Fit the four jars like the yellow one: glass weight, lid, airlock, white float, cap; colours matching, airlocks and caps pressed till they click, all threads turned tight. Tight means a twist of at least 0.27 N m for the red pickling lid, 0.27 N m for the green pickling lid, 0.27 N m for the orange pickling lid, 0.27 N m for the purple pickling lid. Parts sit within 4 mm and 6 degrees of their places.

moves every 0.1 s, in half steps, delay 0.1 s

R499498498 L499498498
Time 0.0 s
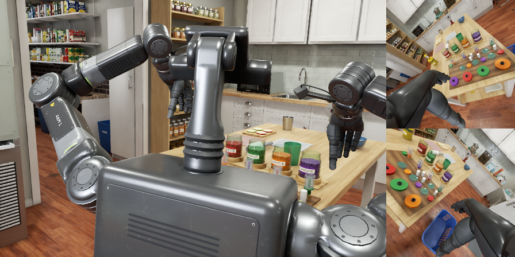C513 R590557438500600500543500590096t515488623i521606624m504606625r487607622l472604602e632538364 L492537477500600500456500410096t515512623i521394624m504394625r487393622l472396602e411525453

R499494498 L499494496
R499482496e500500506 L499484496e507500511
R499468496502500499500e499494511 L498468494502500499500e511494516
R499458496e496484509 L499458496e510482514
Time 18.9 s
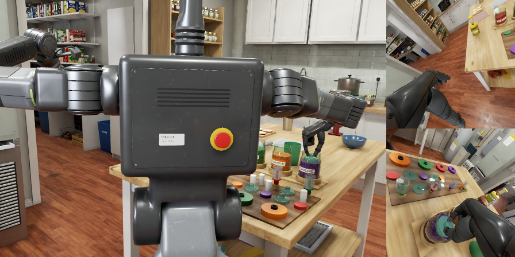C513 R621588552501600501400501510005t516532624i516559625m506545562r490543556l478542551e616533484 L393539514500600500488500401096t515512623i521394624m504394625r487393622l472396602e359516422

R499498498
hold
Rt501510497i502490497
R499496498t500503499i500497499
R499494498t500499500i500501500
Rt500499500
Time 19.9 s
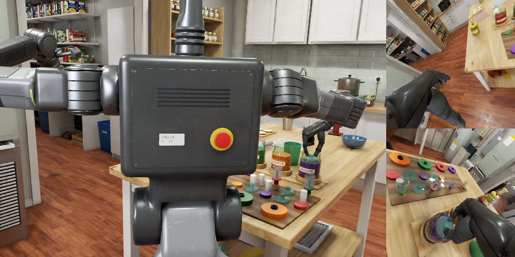C513 R621587553501600501400501510009t515529625i515562626m506545562r490543556l478542551e616533484 L393539514500600500488500401096t515512623i521394624m504394625r487393622l472396602e359516422

R499456498i500502500m500497504r500497503l501497503
R499450498t500501500m500499505r500499505l500499504
R498456499m500499508r500499503l501499506
R499472498r500501505l501499505
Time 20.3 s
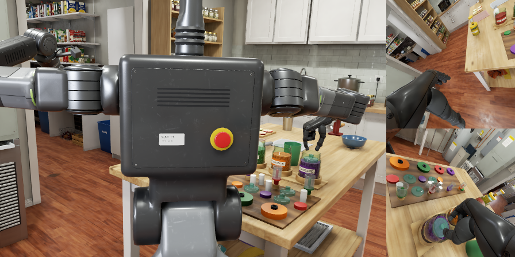C513 R621580552501600501400501510011t515528625i515564626m506543566r490541559l478540553e617529483 L393539514500600500488500401096t515512623i521394624m504394625r487393622l472396602e359516422

Rm500500505r500499505
R499498498r500499505l500499502
Rm500500502
Rr500500501l500500501
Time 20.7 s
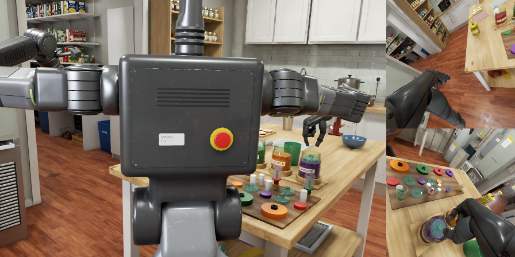C513 R621577552501600501400501510010t515528625i515565626m507543573r490540565l478539559e618528483 L393539514500600500488500401096t515512623i521394624m504394625r487393622l472396602e359516422

Rt500496501i500506501m499500505
Rt499484502i500520502m499503521
Rt500470501i502531501m498524543
Rt500465498i505532498m500555545
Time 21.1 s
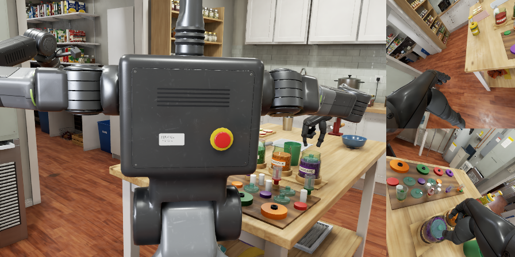C513 R621577552501600501400501510026t515519626i515578628m506543587r490540566l478539559e618528483 L393539514500600500488500401096t515512623i521394624m504394625r487393622l472396602e359516422

Rt500474496i506522496m501557529
Rt500486497i507511497m502538508
Rm501517500
hold
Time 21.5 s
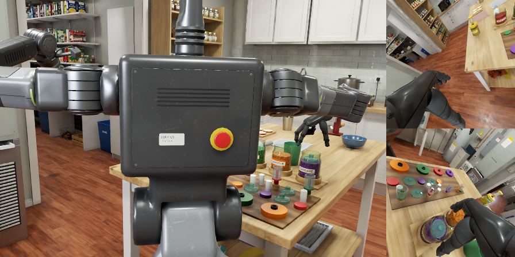C513 R621577552501600501400501510096t515488623i523603625m506603625r490540566l478539559e618528483 L393539514500600500488500401096t515512623i521394624m504394625r487393622l472396602e359516422

hold
Ri500503499
Re502488501
Re504478501
hold
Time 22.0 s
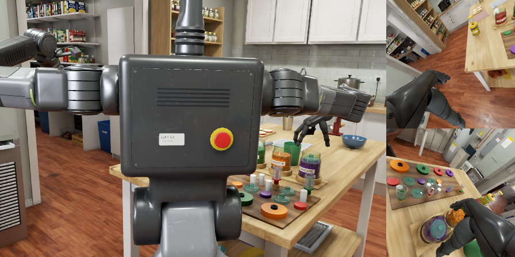C513 R621577552501600501400501509096t515488623i524605625m506606625r490540566l478539559e618527483 L393539514500600500488500401096t515512623i521394624m504394625r487393622l472396602e359516422

Re503480497
hold
Re501478504
hold
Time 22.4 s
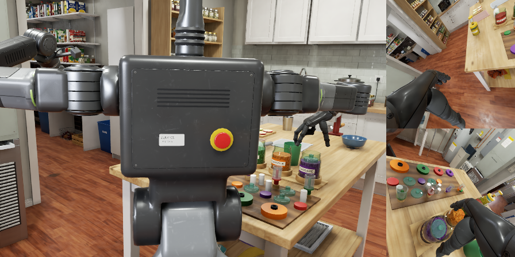C513 R621577552501600501400501510096t515488623i524606624m506606625r490540566l478539559e618523483 L393539514500600500488500401096t515512623i521394624m504394625r487393622l472396602e359516423

Re500478500
hold
Re501486502
hold
